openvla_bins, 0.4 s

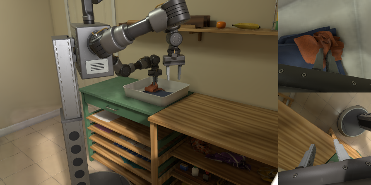R 186 -81 1309, 4 94 34, -99 8 -10, 48. L 136 -76 2051, 3 94 34, 96 -12 25, 8. Base. Camera 704, -4 -94 -34

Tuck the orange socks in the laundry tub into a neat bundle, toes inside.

128 128 128 128 128 128 112 134 133 132 126 128 134 11 128 128 128
